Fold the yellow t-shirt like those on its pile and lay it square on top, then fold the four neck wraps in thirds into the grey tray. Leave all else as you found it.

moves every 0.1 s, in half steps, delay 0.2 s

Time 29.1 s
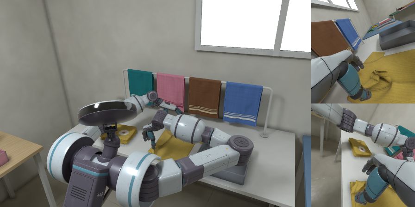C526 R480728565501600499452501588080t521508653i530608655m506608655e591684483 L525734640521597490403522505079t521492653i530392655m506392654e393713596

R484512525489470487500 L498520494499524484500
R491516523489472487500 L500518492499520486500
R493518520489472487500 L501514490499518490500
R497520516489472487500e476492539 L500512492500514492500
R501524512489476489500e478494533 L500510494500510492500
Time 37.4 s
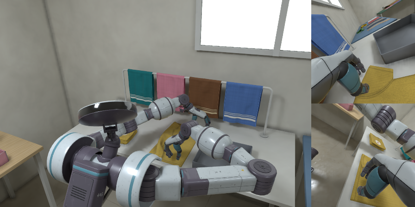C526 R516742546506600497421507561036t521529653i530584654m506587654e601689442 L574741622511599494403512521041t522474653i530412655m506412654e444702584

R516510499502500504500t500499500m500501500 L514510475506510508500t499502501
R514512499502500504500m500501500 L514512475504510506500i500499500e523484489
R514516499502500504500 L514518475504510504500e516480493
R514518499 L511522477504510504500e516482493
R512520501502500502500 L509524479502510504500e517488491
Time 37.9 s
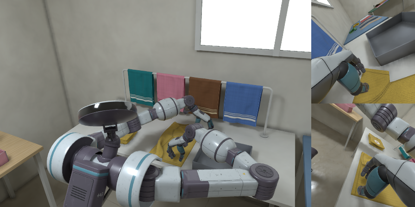C526 R521744546502600499421503561036t521530653i530586654m506586654e601691437 L577743615504600498405505532038t521472653i530413655m506413654e451699581

R508520500502500502500 L505522486502506504500e514492493
R504518500502500502500 L502520494502504502500e510494497
R500516500 L500516498e506498498
R500514500 L500514500e504500500
R500510500 L500510500e502496502
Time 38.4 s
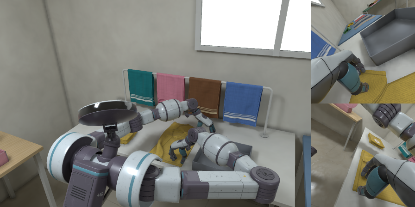C526 R523750546500600500421500561036t521530653i530586654m506586654e601692434 L579750611500600500408500539038t521471653i530413654m506413654e454696579

R500508500 L500508500e502496502
L500504500e502496502
Le500498502
Ri500500501 Lt501500500
hold
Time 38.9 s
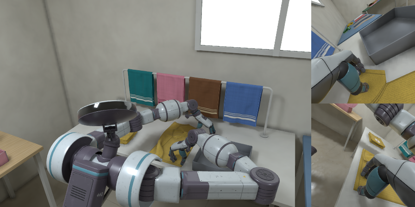C526 R523752546500600500421500561036t521530653i530586654m506586654e601693434 L579751611500600500408500539038t521471653i530413654m506413654e455695579

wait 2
R498504502t500501500i500498500m500499500 L498504502t501498500i500501500m500501500
R496504504t500505500i500494500m500496500 Lt500495500i500504500m500505500
R496504506m500496500 L496506502t500495500
R496504506t500504500i500494500m500496500 L496506502t500495500i500504500m500505500
R496504504t500504500i500494500m500496500 L496506504t501495500i500504500m500505500
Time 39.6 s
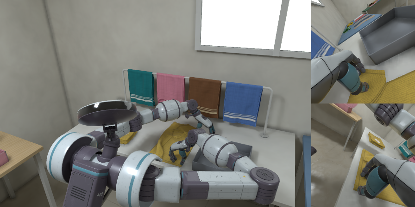C526 R523752546500600500421499561032t521531653i530583655m506584654e601693434 L579751611500600500408500539035t521469653i530414654m506414654e454695579

R496504504i500494500m500496500 L496506504t501496500i500504500m500505500
R496504504t500504500i500494500m500496500 L496506504t501495500i500504500m500505500
R496504506t500504500i500494499m500496500 L496506504t500495500i500504500m500505500
R496504506t500504500i500494499m500496500 L496506504t500495500i500504500m500505500
R496504504t500504500i500495500m500496500 L496506504t500495500i500505500m500505500
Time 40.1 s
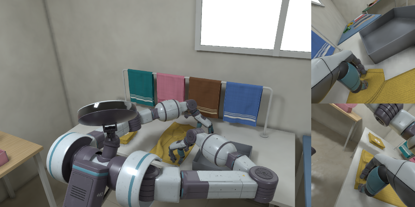C526 R521752547500600500421499561018t522537653i530574655m506578654e601694436 L578751611500600500408500539021t521463653i530421654m506422654e453695580

R496504504t500504500i500496500m500496500 L496506504t500495500i500505500m500505500
R496504506t500504500i500496500m500496500 L496506502t500495500i500505500m500505500
R496504506t500505500i500495500m500496500 L496506502t500495500i500505500m500505500
R496504504t500505500m500496501 L496506504t500494500i500505500m500505500
R498504504t500506500i500496500m500496501 Lt500494500i500505500m500505500
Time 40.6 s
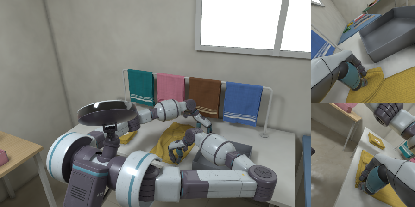C526 R520752548500600500421500561005t522543653i529566654m506571654e601694438 L577751612500600500408500539007t521456654i530428655m506430654e451695581

R500504502t500507499m500495500 Lt500494500i500505500m500505500
Rt500508499m500495500 Lt500493500i500506500m500505500
Rt500503499m500495500 Lt500497499i500507499
Rt501513496i500492497m500497498 Lt501490496i499507497m500504498
Rt503523492i499485494m500494496 Lt502478492i499514494m501508496
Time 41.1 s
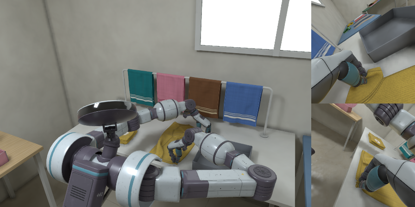C526 R519752549500600500421500561000t521546654i530563655m506565655e601694439 L576751612501600500408500539000t521452655i530433656m506436655e451695581

Rt504530488i499481491m501492495 Lt503468488i499519492m501510495
Ri499481492 Lt504467488i499521492m501511495
Rt505524490
Li493517492
Rm500495497 Li491514494
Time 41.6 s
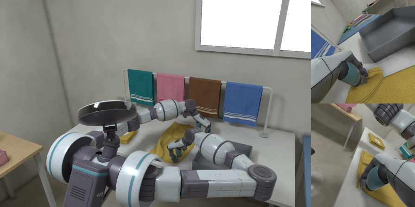C526 R519752549500600500421500561000t519553652i529561654m507560653e601694439 L576751612501600500408500539000t522450654i535437655m505438655e451695581

L500506502i494517493
Li498520491
hold
Li493517492
Li496519492
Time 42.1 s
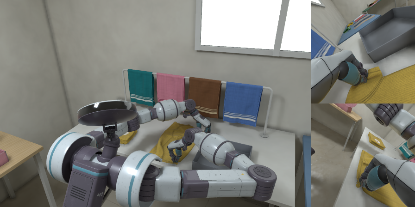C526 R519752549500600500421500561000t518552652i529561654m506561653e601694439 L576751612501600500408501539000t521449654i536438655m504438655e450695581

Lt505471488
Li499522491
Li494518492
hold
hold
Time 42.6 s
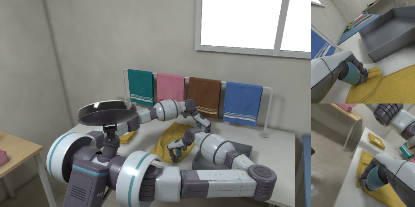C526 R519752549500600500421500561000t518552652i529561654m506561653e601694439 L576751612501600500408501539000t521448654i537438655m504438656e450695581

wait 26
R504502498t505519493i500488495m500499499
Rt504499498i501506500m500508501
R506502496t503483501i500524501m500522502
R506502496t503475502i501528501m500527504
R506502496t501476501i500526499m500521500
R506502496t500486500i500519498m500515499
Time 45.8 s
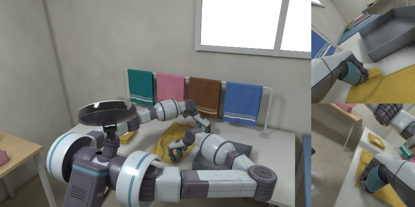C526 R520752548500600500421500561010t521544652i530573655m506575654e601694438 L576751612501600500408501539000t521448654i537438655m504438655e450695581

R506504498i499513498m500510499
R506502498i499507499m500507500
R506500496i500497501
R506500496i500493501m500501500
R506502496i500493501m500499500
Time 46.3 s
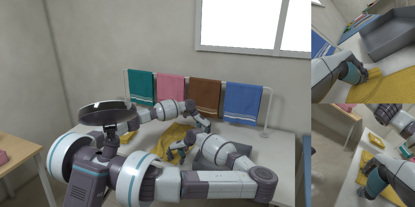C526 R521752547500600500421500561052t521525653i529599653m506596654e601694436 L576751612501600500408501539000t521448654i537438655m504438655e450695581

R506502496m500496501
R504502496m500496501
R504502496m500496501
R506502496i501499501m500497500
R506502496
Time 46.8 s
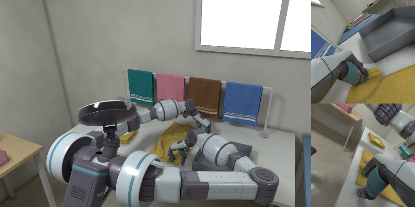C526 R522752546500600500421500561047t521524653i529591654m506593655e601694434 L576751612501600500408501539000t521448654i537438655m504438656e450695581

hold
hold
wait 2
R504496502
R506488502i499500499m499500500e502488500
R510480503500498502500i499501499m500501500
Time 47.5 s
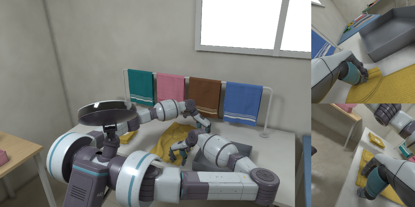C526 R523751545500600500421500561046t521524653i530591655m506590655e601694433 L576751612501600500408501539000t521448654i537438655m504438655e450695581

R512472505502498504500
R516472505504496506500
R518474505506492508500
R518476505505492510500
R518478505505492512500
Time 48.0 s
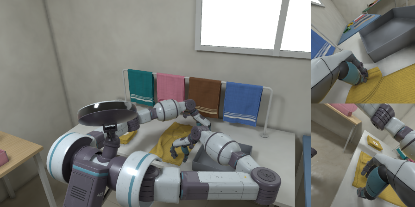C526 R526745546496600502419496559046t521524653i529591654m506591655e601692432 L576751612501600500408501539000t521448654i537438655m504438655e450696581

R516484505505494510500
R514488505504496506500
hold
R502498502
hold
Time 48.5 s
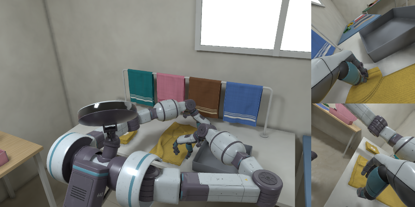C526 R530740548488599507417486554046t521524653i529591654m506591655e601692429 L576751612501600500408501539000t521448654i537438655m504438655e450696581

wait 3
R502502502
R502504502
hold
hold
R500500500
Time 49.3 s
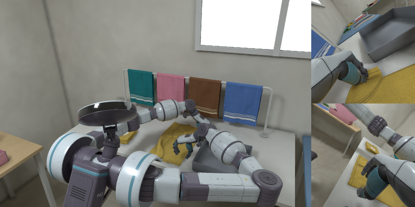C526 R530740548488599506417486554046t521524653i529591654m506591655e601692429 L576751612501600500408501539000t521448654i537438655m504438655e450696581

hold
L498504502
L498498502498500500500
L496492504498502498500
L492482506498502496500
L488474507496502496500
L486468507496502494500
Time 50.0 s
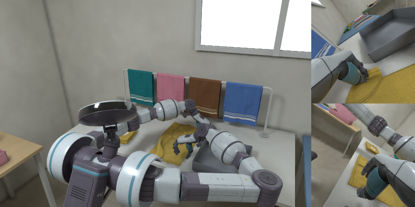C526 R530740548488599506417486554046t521524653i529591654m506591655e601692429 L576751612501600500408501539000t521448654i537438655m504438656e450696582

L484466507496502494500
L481466511496502494500
L479468513496504494500e473492512
L477470511494504494500e471490514
L475470513494502494500e469496514
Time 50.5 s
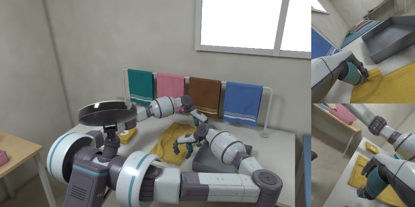C526 R530740548488599506417486554046t521524653i529591654m506591655e601692429 L572742615507600497409507541000t521448654i537438655m504438656e444695585

L473474512496502494500e469502514
L473474514496502492500e469500516
L471476514496502492500
L471478516496504494500
L469480516496504494500
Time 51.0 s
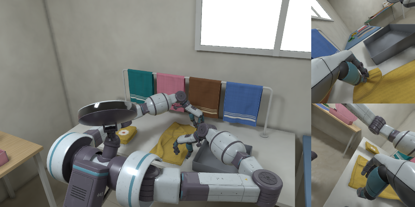C526 R530740548488599506417486554046t521524653i529591654m506591655e601692429 L566735617512599494411514543000t521448654i537438655m504438656e435693590

L469484516494502494500
L469486518496502494500
L471488516496502494500
L473490512496502494500
L477494511498502496500
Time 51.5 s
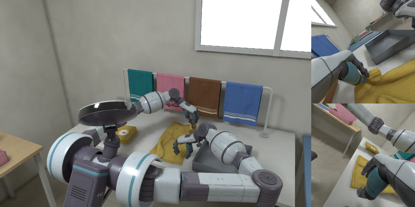C526 R530740548488599506417486554046t521524653i529591654m506591655e601692429 L557729622519598490413522544000t521447654i537438655m504438656e427695593

L485498509498502498500
L492500506498502498500
hold
hold
L500498500
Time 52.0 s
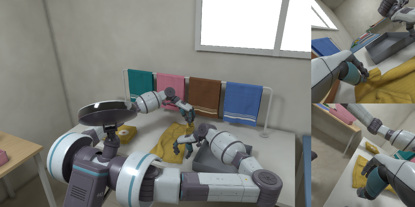C526 R530740548488599506417486554046t521524653i529591654m506591655e601692429 L552728625523597488415526545000t521447654i537438655m504438656e422697594

hold
hold
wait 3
R502500504502500502500t500497500i500503500m500503500
R505500510502498502500t500494500i500506500m500507500
R509498517502498502500t500491500i500509500m500510500
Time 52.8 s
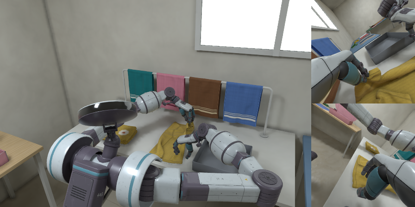C526 R530740548488599506417486554046t521524653i529591654m506591655e601692429 L552727625523597488415526545000t521447654i537438655m504438656e422697594

R511498521502498504500t500489500i500511500m500511500
R512498527504498504500t500489500i500511500m500510500
R516498531504496506500e501500518
R516498533504496506500e501500522
R518498537506496506500
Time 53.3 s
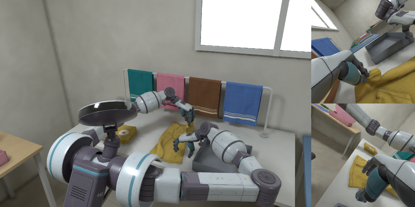C526 R532740553485598508416483552072t521512653i529605654m506605655e601694432 L552727625523597488415526545000t521447654i537438655m504438656e422697594

R516500537506496506500
R516500537504496506500
R516500535504496506500
R516500535506496506500
R514500535506498506500
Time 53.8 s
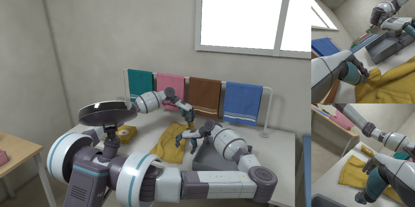C526 R536739562478597511416475548079t521508653i530608654m506608655e601696439 L552727625523597488415526545000t521447654i537438655m504438656e422697594

R514500535506498506500
R514504537504498504500
R516512539504498504500e494510534
R516518541504500504500e494510532
R514520539504502506500
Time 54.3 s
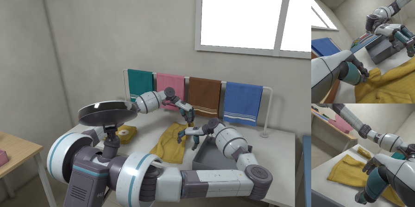C526 R540739572472595515416468544079t521508653i530608654m506608655e599700446 L552727625523597488415526545000t521447654i537438655m504438656e422697594

R508522533
R500518526504500504500
R491512519
R481510517 L500500500
R473506516
